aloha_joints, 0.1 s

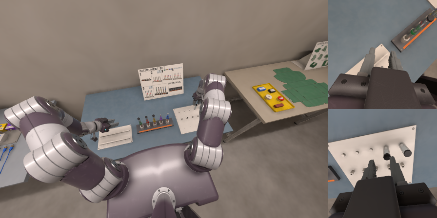R joints 28 57 26 57 1 40 -29, 496 -421 106, -1 1 -100, 0 -100 -1, 34. L joints 34 25 47 96 -96 -42 17, 421 247 179, 43 -52 -74, -76 -65 1, 34. Torso joints 852. Base. Camera 12 -17 886, 53 -12 -84, -23 -97 0
[0.586, 0.445, 0.825, 1.681, -1.672, -0.739, 0.295, 0.36, 0.493, 1.002, 0.446, 1.003, 0.010, 0.703, -0.505, 0.37, 0.852, 0.000, 0.000, 0.000]

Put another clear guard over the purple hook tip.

[0.587, 0.445, 0.825, 1.681, -1.673, -0.740, 0.295, 0.36, 0.511, 1.048, 0.430, 0.963, 0.001, 0.703, -0.516, 0.37, 0.852, 0.000, 0.000, 0.000]
